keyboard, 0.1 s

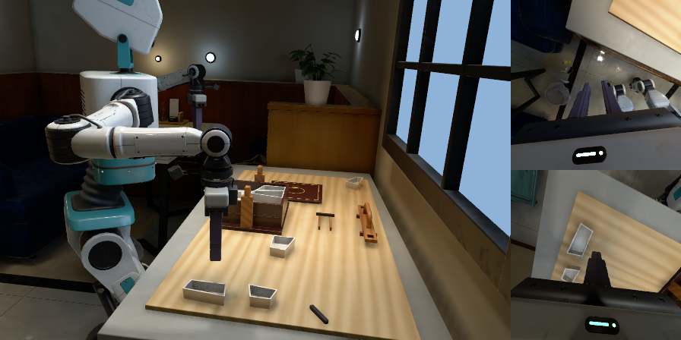R -73 429 807, 0 100 1, -11 -1 99, 0. L -245 335 1757, 1 100 0, 40 0 -92, 28. Base. Camera 519, 1 27 96, 100 -4 0

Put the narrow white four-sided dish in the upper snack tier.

R> a4 f6 s12 e4
